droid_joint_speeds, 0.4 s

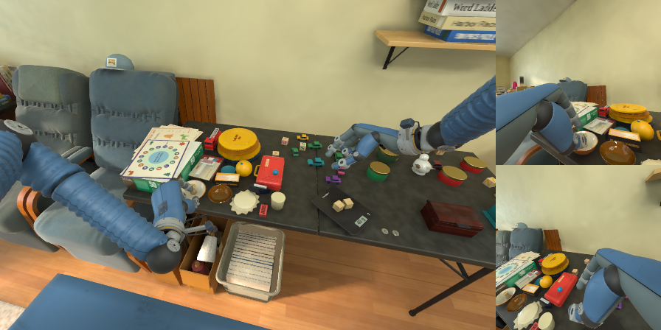R joints 122 7 -5 88 -91 46 98, 770 -164 264, -14 63 -76, 97 22 0, 26, tips 27 39 197, 28 111 200, 11 70 119, -18 65 106. L joints 81 46 41 129 -14 109 -15, 586 349 142, 71 -1 -70, -52 -68 -52, 7, tips 26 -51 198, 29 -98 200, 11 -70 120, -19 -65 106. Torso joints 323. Camera 104 19 765, 74 16 -66, 21 -98 0

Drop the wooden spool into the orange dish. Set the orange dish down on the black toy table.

[0.00, 0.00, 0.00, 0.00, 0.00, 0.00, 0.00, 0.83, 0.000, 0.000, 0.000, 0.000, 0.000, 0.000, 0.000, 0.000, 0.000, 0.000, 0.000, 0.000, 0.02, 0.00, 0.00, 0.06, 0.01, 0.05, -0.02, 0.96, 0.000, 0.000, 0.000, 0.000, 0.000, 0.000, 0.000, 0.000, 0.000, 0.000, 0.000, 0.000, 0.000]
